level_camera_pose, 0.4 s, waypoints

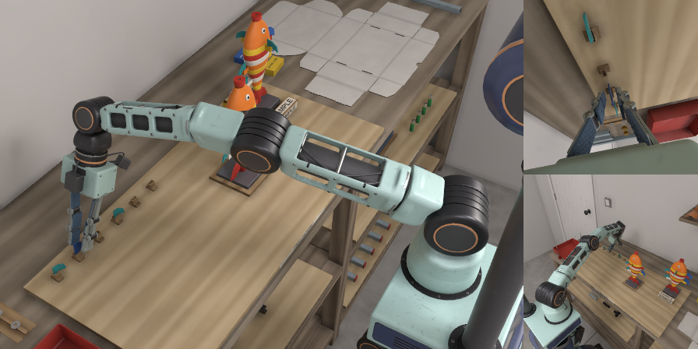R -384 1061 890, -22 92 -34, 85 1 -53, 25. Base. Camera 1121, 0 70 71, 100 0 0
R404765473478592466585501447025 B500500500

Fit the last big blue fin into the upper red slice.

R404765472478592466585501447000
